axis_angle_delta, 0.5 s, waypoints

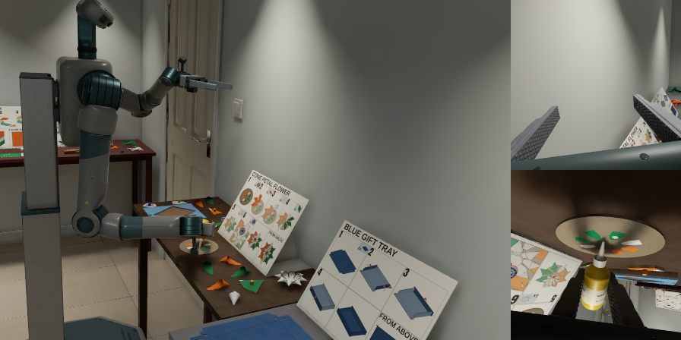R 450 -167 55, 45 79 -42, -87 50 0, 37. L 585 59 593, 66 -75 -7, -75 -66 3, 128. Camera -122 -1799 758, 42 87 -25, 91 -41 7

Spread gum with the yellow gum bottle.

right position: 2.5 0.2 0.1; gripper: 2.8
left position: 0.0 0.0 0.0; rotation: 0.75 -0.65 0.05 0.1
